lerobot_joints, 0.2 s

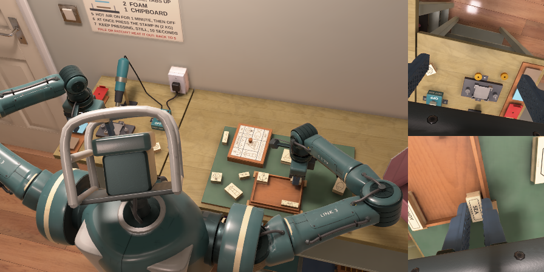R joints 101 62 -114 107 -89 75 -47, 435 -306 57, 0 0 -100, 100 1 0, 16. L joints -14 120 27 122 120 -83 41, 343 309 238, 0 0 -100, 0 100 0, 110. Torso joints 243. Base. Camera -354 -290 1183, 61 22 -77, 27 -96 -6
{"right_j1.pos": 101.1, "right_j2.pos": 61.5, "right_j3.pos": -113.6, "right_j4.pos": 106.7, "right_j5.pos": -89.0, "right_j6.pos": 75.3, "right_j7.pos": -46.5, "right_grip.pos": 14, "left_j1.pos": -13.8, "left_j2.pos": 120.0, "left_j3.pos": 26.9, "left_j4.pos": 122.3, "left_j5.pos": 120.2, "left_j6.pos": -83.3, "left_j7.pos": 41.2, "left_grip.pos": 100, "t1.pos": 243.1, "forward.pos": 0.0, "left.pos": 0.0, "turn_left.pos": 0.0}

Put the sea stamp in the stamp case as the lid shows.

{"right_j1.pos": 100.1, "right_j2.pos": 61.3, "right_j3.pos": -113.8, "right_j4.pos": 106.1, "right_j5.pos": -89.6, "right_j6.pos": 74.4, "right_j7.pos": -46.8, "right_grip.pos": 9, "left_j1.pos": -13.8, "left_j2.pos": 119.9, "left_j3.pos": 26.9, "left_j4.pos": 122.3, "left_j5.pos": 120.2, "left_j6.pos": -83.3, "left_j7.pos": 41.2, "left_grip.pos": 100, "t1.pos": 243.1, "forward.pos": 0.0, "left.pos": -0.2, "turn_left.pos": 0.0}
